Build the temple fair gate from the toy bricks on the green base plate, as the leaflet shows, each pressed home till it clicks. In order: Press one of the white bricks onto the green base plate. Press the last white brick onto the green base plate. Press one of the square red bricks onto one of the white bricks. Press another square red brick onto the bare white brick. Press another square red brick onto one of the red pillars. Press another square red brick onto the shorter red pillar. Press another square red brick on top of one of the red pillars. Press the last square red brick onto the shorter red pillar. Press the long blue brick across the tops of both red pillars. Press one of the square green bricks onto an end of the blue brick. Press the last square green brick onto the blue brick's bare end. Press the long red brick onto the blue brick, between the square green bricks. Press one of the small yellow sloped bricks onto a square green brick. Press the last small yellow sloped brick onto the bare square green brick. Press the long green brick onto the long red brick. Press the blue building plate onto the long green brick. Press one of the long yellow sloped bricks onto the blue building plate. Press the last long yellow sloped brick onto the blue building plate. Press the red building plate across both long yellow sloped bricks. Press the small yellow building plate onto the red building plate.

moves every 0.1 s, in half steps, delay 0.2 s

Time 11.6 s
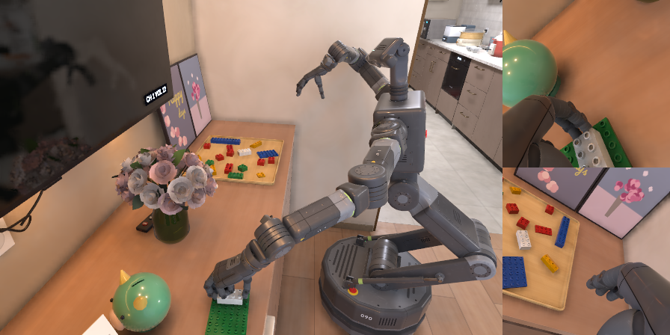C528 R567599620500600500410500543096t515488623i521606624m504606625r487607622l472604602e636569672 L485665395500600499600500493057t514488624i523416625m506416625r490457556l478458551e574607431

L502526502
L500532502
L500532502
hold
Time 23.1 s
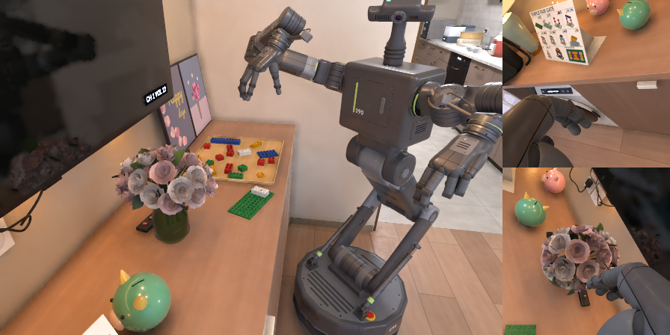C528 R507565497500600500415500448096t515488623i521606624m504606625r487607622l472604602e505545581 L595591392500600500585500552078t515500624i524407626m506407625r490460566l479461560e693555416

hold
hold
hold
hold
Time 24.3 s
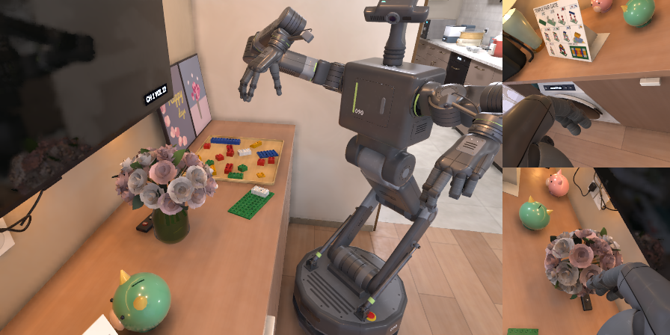C528 R508565495500600500415500447096t515488623i521606624m504606625r487607622l472604602e504545578 L597591392500600500584500554078t515500624i524407626m506407625r490460566l479461560e694555417

E340527
E352525
E374521
E403516
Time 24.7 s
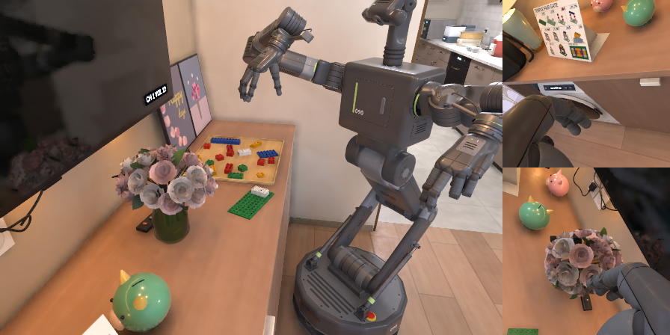C528 R508565495500600500415500447096t515488623i521606624m504606625r487607622l472604602e504545578 L597591392500600500584500554078t515500624i524407626m506407625r490460566l479461560e694555417

E438510
hold
hold
hold
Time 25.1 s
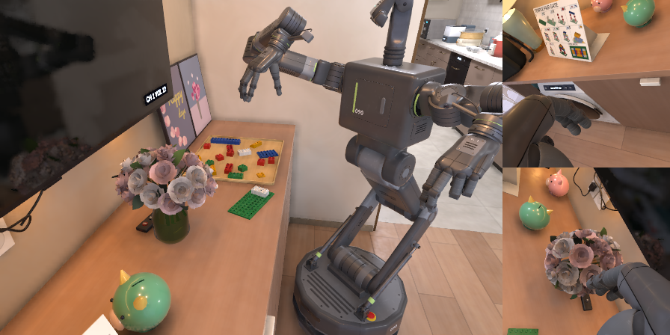C528 R508565495500600500415500447096t515488623i521606624m504606625r487607622l472604602e504545578 L597591392500600500584500554078t515500624i524407626m506407625r490460566l479461560e694555417

hold
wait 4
Ri501500500r500487501l500497502
Ri502500500m501500500r500460494l502476507
Ri502500500m502500500r502440468l506444494
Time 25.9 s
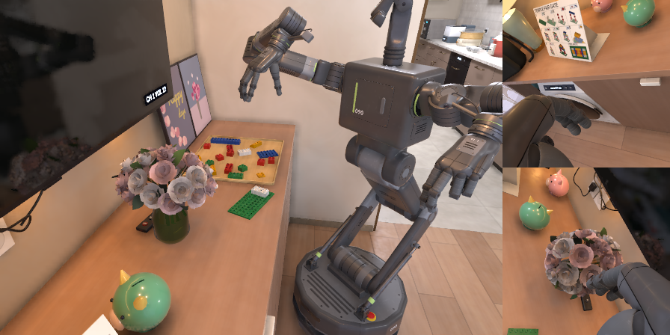C528 R508565495500600500415500447096t515488623i521606624m504606625r487606622l472604602e504545578 L597591392500600500584500554078t515500624i524407626m506407625r490460566l479461560e694555417

Rm502500500r503451451l507440465
Rr503477455l504464454
Rl501493468
Rr500500492l500501487
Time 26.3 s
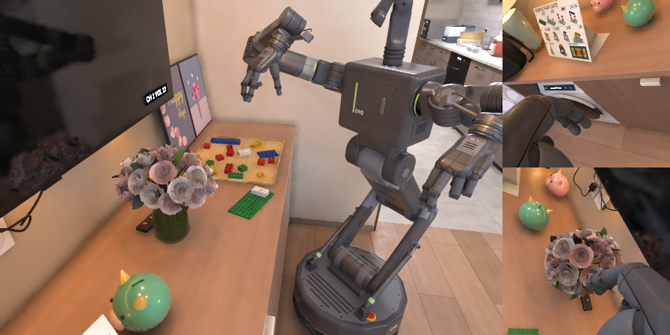C528 R508565495500600500415500447096t515488623i523606624m506606625r490541582l479540583e504545578 L597591392500600500584500554078t515500624i524407626m506407625r490460566l479461560e694555417

Rt500501500i500497501m500499500r500500497l501501495
R496508518t500506501i500492501m500493500
R492522539t500511501m500488500
R488540565500502500500t500508501i501495500m500489500l500500499
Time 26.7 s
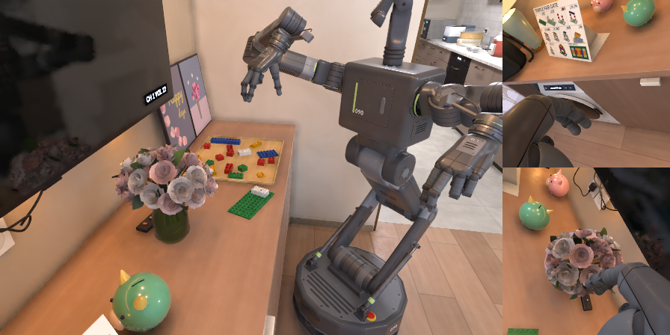C528 R508565495500600500415500447096t515489623i523604625m506606625r490540567l479539561e504545578 L597591392500600500584500554078t515500624i524407626m506407625r490460566l479461560e694555417

R486552583500504500500t500506500i501496500m500495500
R484558596t500503500i500498500
R484560596500504500500t500509501i500495501m500496500r500501498l500500499
R484560596499504498500t500501500i500498500m500499500r500501500l500499500
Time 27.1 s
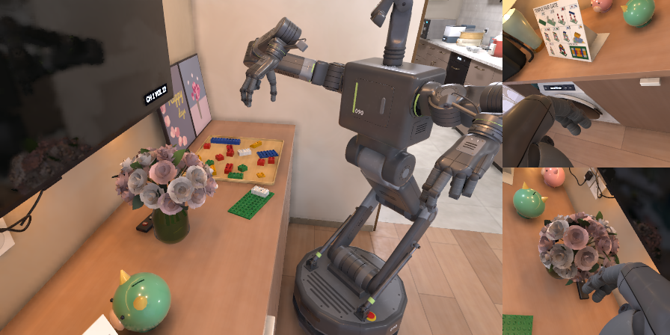C528 R506573509500600500415500448080t515499624i524595625m506594625r490540566l479539560e504551591 L597591392500600500584500554078t515500624i524407626m506407625r490460566l479461560e694556417

R484562596499504498500l500500501
R484562596502504499500r500500501l500500501
R484562598502506499500
R484560596
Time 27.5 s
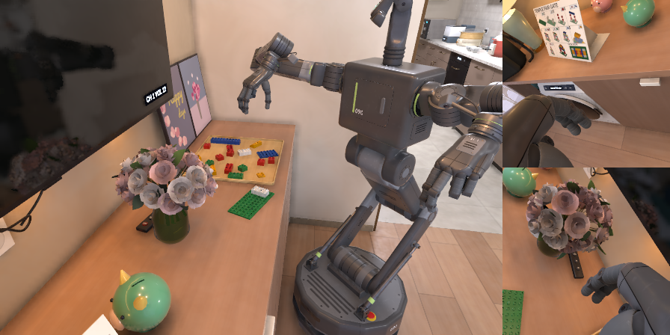C528 R502586528500600499413500450076t515502624i524593626m506593625r490541566l479539560e511560613 L597591392500600500584500554078t515500624i524407626m506407625r490460566l479461560e694555417

R484560596500504500500
R481562595500504500500
R483560594500506500500
R483560594
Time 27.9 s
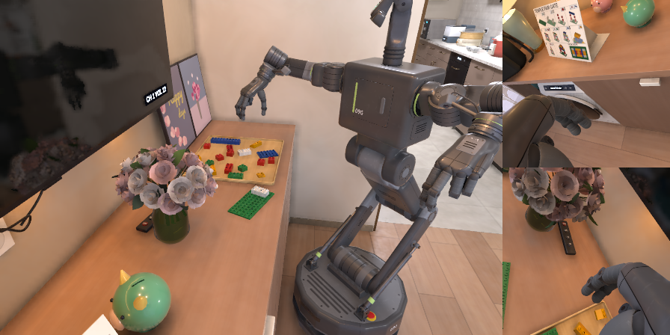C528 R499599548500600500412500453077t515501624i524593625m506593625r490540566l479539560e528566634 L597591392500600500584500554078t515500624i524407626m506407625r490460566l479461560e694555417

R483560594500504500500e606496553
R481562595500504500500e601500542
R483562594500506500500
R481560595500506500500
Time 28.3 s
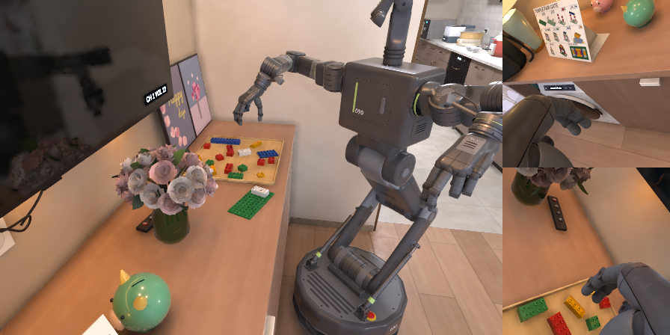C528 R496611568500600500410500456077t515501624i524593625m506593625r490540566l479539560e550566648 L597591392500600500584500554078t515500624i524407626m506407625r490460566l479461560e694555417

R483562594
R483562594500504500500
R483562594500506500500e546492506
R482564592e535498505
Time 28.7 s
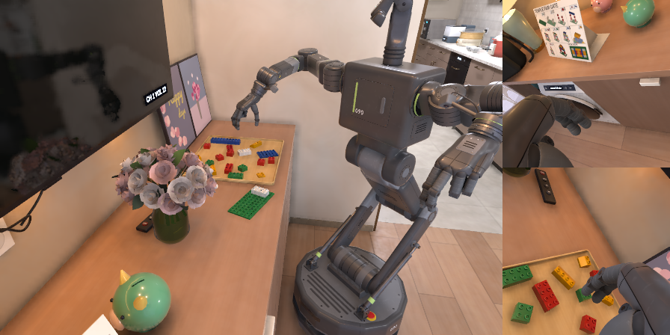C528 R493624587500600500409500458077t515501624i524593625m506593625r490540566l479539560e567564654 L597591392500600500584500554078t515500624i524407626m506407625r490460566l479461560e694556417

R483568588500504500500
R485578575501504502500
R491592560502506499500
R493588536
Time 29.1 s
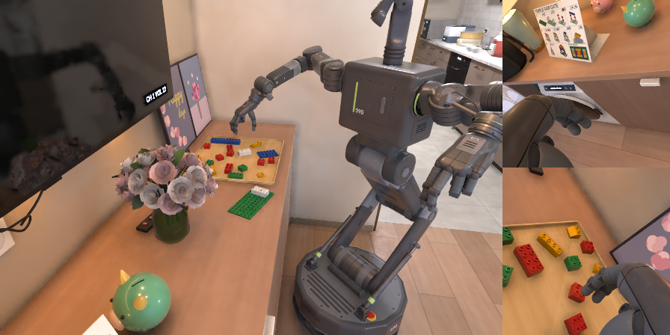C528 R490637606500600499408500461077t515501624i524593625m506593625r490540566l479539560e574563655 L597590392500600500584500554078t515500624i524407626m506407625r490460566l479461560e694555417

R495574516e465502495
R497546505501502502500e475498496
R500518500
hold
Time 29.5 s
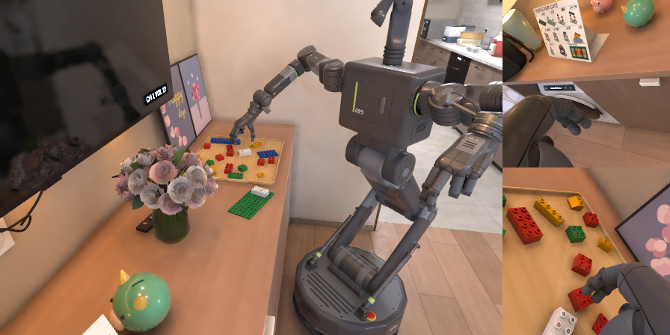C528 R489654613501600500407501463077t515501624i524593625m506593625r490540566l479539560e568563654 L597591393500600500584500554078t515500624i524407626m506407625r490460566l479461560e694555417

hold
hold
R497500499
hold
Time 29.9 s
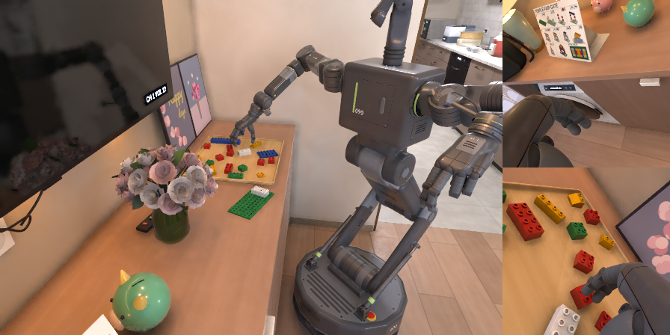C528 R489655613500600500407500464077t515501624i524593625m506593625r490540566l479539560e567563654 L597591392500600500584500554078t515500624i524407626m506407625r490460566l479461560e694556417

R499510498
R503522497
R503534497
R503538497t500502500i500499500m500499500
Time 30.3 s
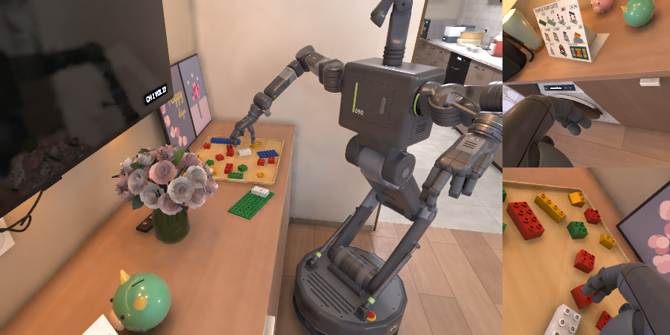C528 R489657613500600500407500464077t515501624i524593625m506593625r490540566l479539560e567564653 L597591392500600500584500554078t515500624i524407626m506407625r490460566l479461560e694556417

R501536497t500505500i500495500m500495500
R499528498t500505500
R499516498t500505500i500495500m500495500
Rt500505500i500495500m500495500
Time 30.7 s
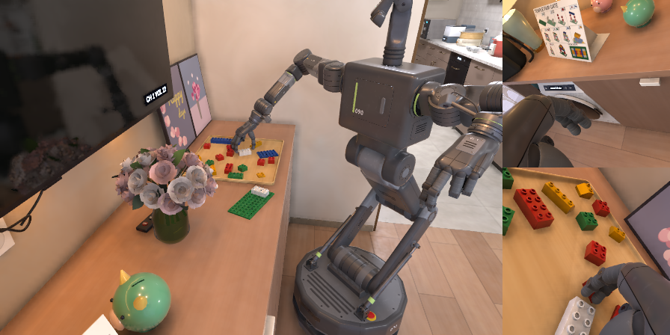C528 R490664612500600500407500464071t515504624i524590625m506590625r490540566l479539560e564567653 L597591392500600500584500554078t515500624i524407626m506407625r490460566l479461560e694556417

Rt500505500i500495500m500495500
Rt500505500i500495500m500495500
R499478498t500502500i500499500m500499500
R498450494t501516499i499493500m500493499r500500498l500500498
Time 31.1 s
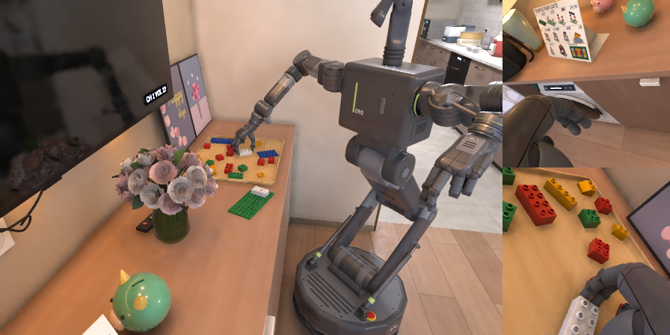C528 R490666612500600500407500464061t515508624i524585625m506585625r490540566l479539560e564569653 L597591392500600500584500554078t515500624i524407626m506407625r490460566l479461560e694556417

R499430471499506498500t502530495i499487499m500487497r500500497l501500497
R500424443499516498500t502537492i499482498m500483496e525510504
R500440411500522500500m500483496r500500497l501501497e502538499
R499470395502524499500t502537491i498479497m500480495r500500497e462540494
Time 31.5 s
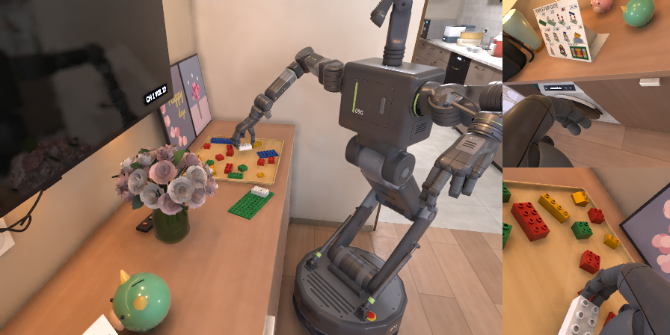C528 R490656609500600500406500467058t515511624i524584626m506584625r490540564l479539558e566565653 L597590393500600500584500554078t515500624i524407626m506407625r490460566l479461560e694556417

R497494385502524499500l500500498e418530481
R496500381500524500500r500500497l500500498e391516465 Le503500501
R498502380500524500500e370498446
R501500382500524500500r500500497l500501498e357486426
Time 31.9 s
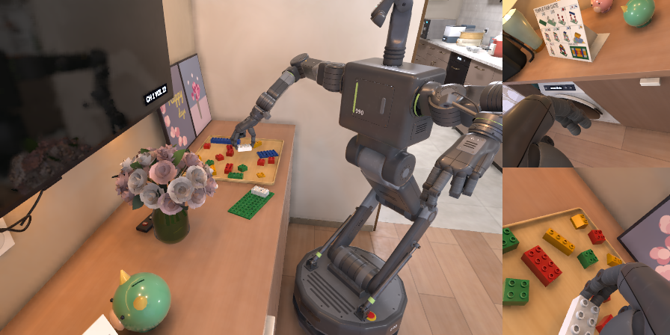C528 R490650588500600500401500483057t515511624i524583625m507584625r491540561l479540555e560572652 L597591392500600500584500554078t515500624i524407626m506407625r490460566l479461560e694556417

R502504381500526500500e354486403
R502504379500526500500t503536491r499501498l500501498
R500504380500524500500
R500504382500524500500
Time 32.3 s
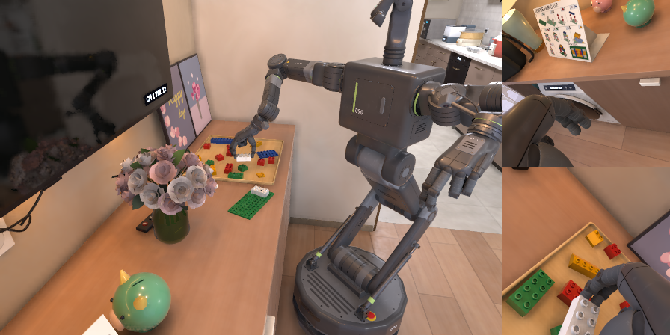C528 R490651564500600500400500501057t515511624i524583625m507584625r491540558l479541553e532570638 L597591392500600500584500554078t515500624i524407626m506407625r490460566l479461560e694556417

R498504380500524500500r500501499l500501499
R500502382500524500500
R500502382499524498500
R500502382499524498500t504537491r500502499e463506356
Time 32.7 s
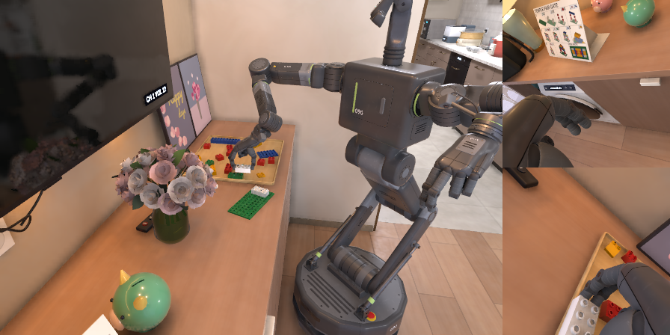C528 R490652539500600500402500518057t515511624i524583625m507584625r490542556l478542551e509571610 L597591392500600500584500554078t515500624i524407626m506407625r490460566l479461560e694556417

R500504382500524500500e476504352
R500502380501524502500e490510356
R502512386500524500500e502524368
R501522390500524500500
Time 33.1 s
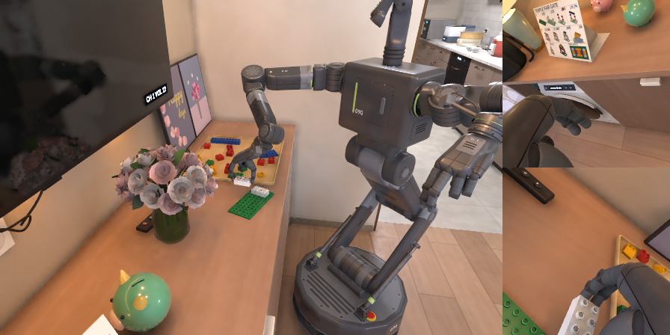C528 R490653515500600500406500534057t516511624i524583625m507584625r490543556l478542551e501573581 L597591392500600500584500554078t515500624i524407626m506407625r490460566l479461560e694556417

R502538417500520500500
R501546447498514501500
R499540479
R499520496498502501500
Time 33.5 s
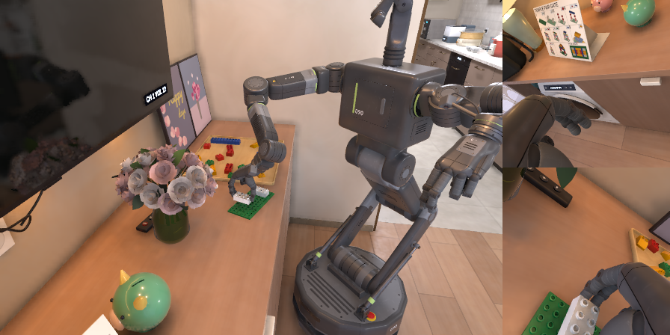C528 R491658495501600501413500549057t516511624i524583625m507583625r490543556l478542551e503579556 L597591392500600500584500554078t515500624i524407626m506407625r490460566l479461560e694556417

hold
hold
hold
R501506502498500501500
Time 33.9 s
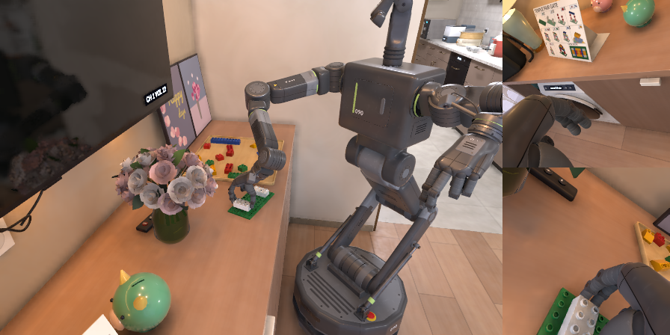C528 R491662493500600500414500550057t516511624i524583625m507583625r490543556l478542551e504582552 L597591392500600500584500554078t515500624i524407626m506407625r490460566l479461560e694556417

R501512502496500501500
R499514504
R499508503t502537491i499480497m499481496
R499502504
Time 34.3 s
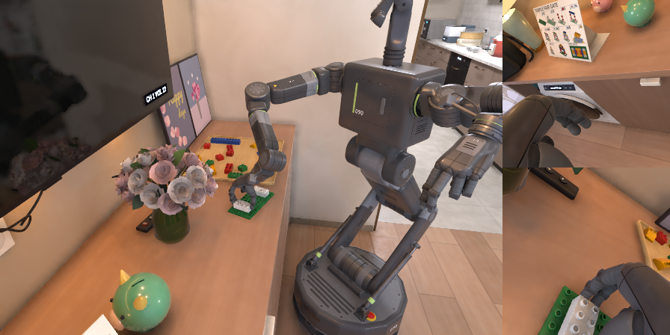C528 R491664493500600499414500550057t516511624i524583625m507583625r490543556l478542551e504583552 L597591392500600500584500554078t515500624i524407626m506407625r490460566l479461560e694556417

R501500504
R503500501
R501500497
R499500496
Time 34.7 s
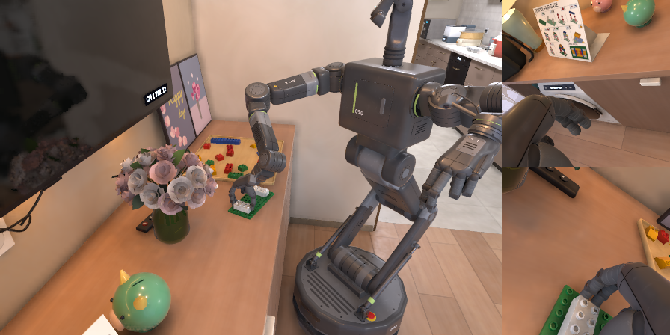C528 R491665494500600499414500550057t516511624i524583625m506583625r490543556l478542551e504584552 L597591392500600500584500554078t515500624i524407626m506407625r490460566l479461560e694556417

R496500499
hold
R497500505
R499502504
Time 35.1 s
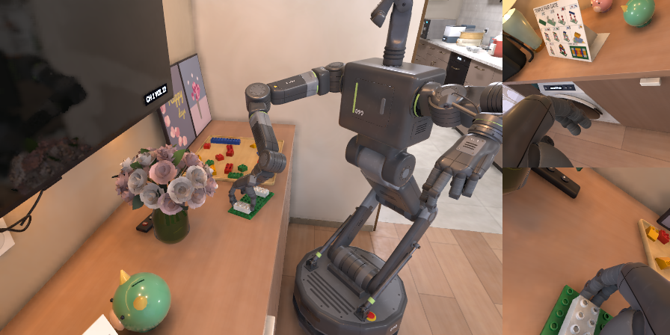C528 R491665493500600499414501550057t516511624i524583625m506583625r490543556l478542551e505584552 L597591392500600500584500554078t515500624i524407626m506407625r490460566l479461560e694556417

R501504504
R501512502
R501520502
R501526504
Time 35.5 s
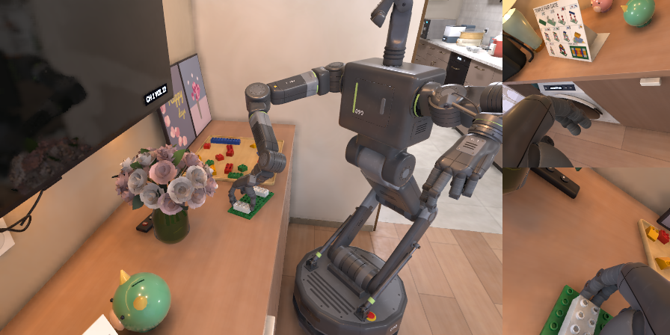C528 R490665493500600498414500550057t516511624i524583625m506583625r490543556l478542551e504584552 L597591392500600500584500554078t515500624i524407626m506407625r490460566l479461560e694556417

R501532504
R501532504
hold
R503526503
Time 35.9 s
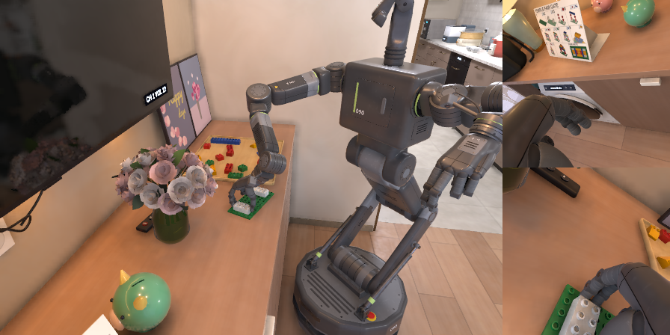C528 R490667493499600498414500551057t515510624i524583625m506583625r490543556l478542551e505585552 L597591392499600500584500554078t515500624i524407626m506407625r490460566l479461560e694556417

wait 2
R501512502501500497500t501520498i499491500m500491499
R500502500t500499500i500499500m500499500
R500500500i500501500m500501500
Rt500499500i500501500m500501500
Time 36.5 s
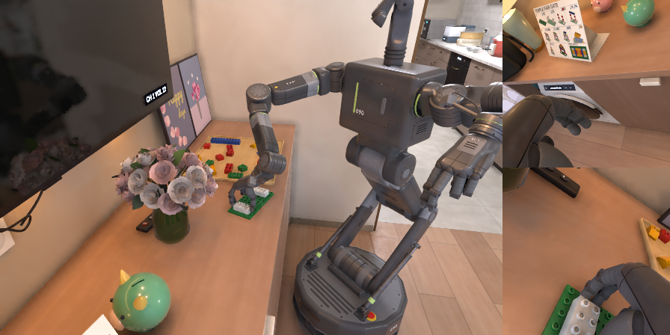C528 R490666493499600498414500551058t515510624i524583625m506583625r490543556l478542551e505585552 L597591392500600500584500554078t515500624i524407626m506407625r490460566l479461560e694556416

R501498502t500499500i500502500m500502500
R501492502t500498500i500503500m500503500
R499470509t500492500i500508500m500508500r500498504l501498502
R494450519500502500500i500508500m500509500l500499503
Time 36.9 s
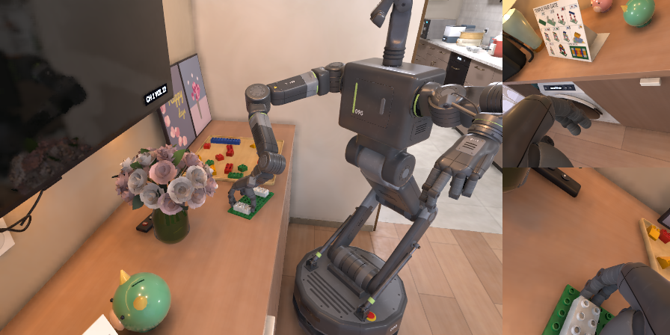C528 R490666493500600499414500551063t515507624i524585625m506585625r490543556l478542551e505585552 L597591392500600500584500554078t515500624i524407626m506407625r490460566l479461560e694556417

R485442549500506500500t500495500i500505500m500505500r500498507l501498506
R476450580500512500500t500505500i500496500m500496500r500499508l501499507
R469466603500514500500t500511500i500489500m500489500r500499506
R467482608500514500500t500513500i500488500m500488500
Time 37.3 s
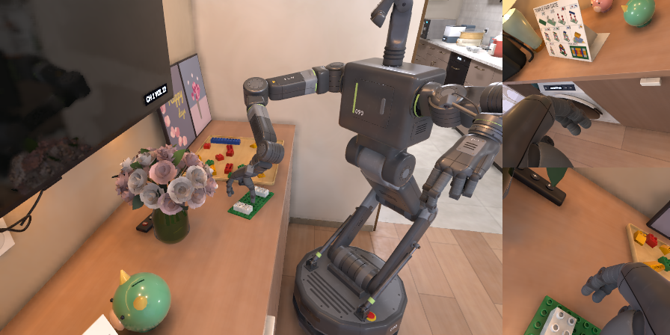C528 R488657500499600499415500553078t515500624i524593625m506593625r490541562l479540556e503580557 L597591392500600500584500554078t515500624i524407626m506407625r490460566l479461560e694556417

R466490613502514499500t500512500i500489500m500489500
R466492613502514499500t501508500i499496500m500496500r500500499l500500499
R468492612502514499500t500499500i500499500r499500500l500499500
R467494610499514498500t500499500i500499500m500500501
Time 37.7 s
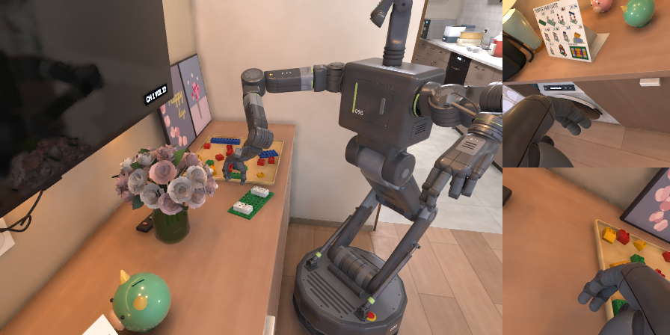C528 R482653521499600499421500561049t515515624i524579625m506579625r490540566l479539560e501575576 L597591392500600500584500554078t515500624i524407626m506407625r490460566l479461560e694556417

R466492613500516500500t500511498i500493499m500493499r500500499l500500499
R466492613500516500500t500502500i500498500m500498500r501500500l500501500
R468492612502514499500t500506500i500497500m500497500
R466492613502514499500t500496501i500503501m500502501r500500501l500500501
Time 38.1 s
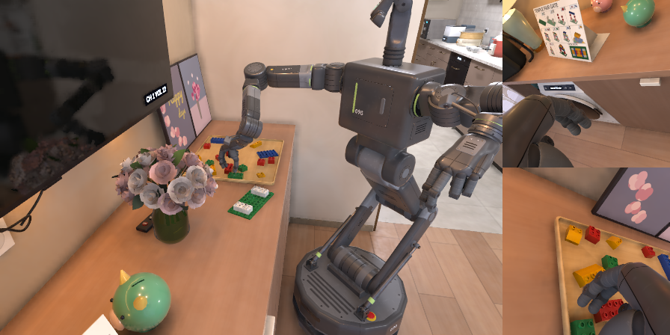C528 R475652544499600499428500569040t515520624i524574625m506575625r490540565l479539559e504573596 L597591392500600500584500554078t515500624i524407626m506407625r490460566l479461560e694556417

R466492613500514500500i500502500
R467492610500514500500e541490571
R467492610500514500500e540488563
R465492609502514499500
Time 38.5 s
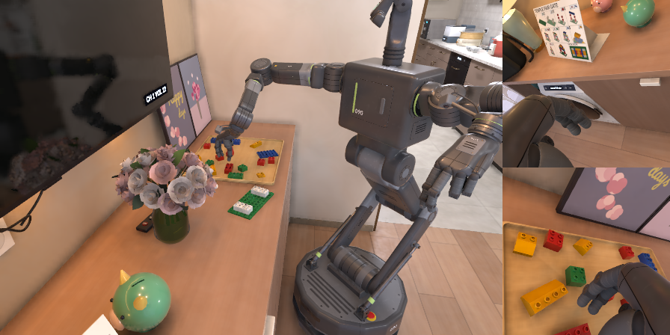C528 R468650567500600499435501576043t515518624i524576625m506577626r490540566l479539560e511571613 L597591392500600500584500554078t515500624i524407626m506407625r490460566l479461560e694556417

R467502608502514499500
R468508601500514500500
R477528577500512500500
R486538547
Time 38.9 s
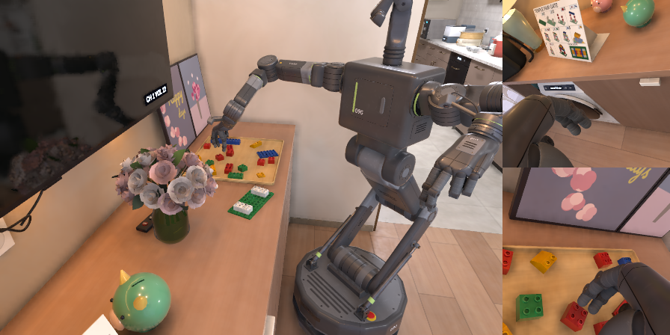C528 R462650589500600500443500582044t515517625i524577625m506577626r490540566l478539560e519570625 L597591392500600500584500554078t515500624i524407626m506407625r490460566l479461560e694556417

R494530519
R496510506501502502500
hold
hold
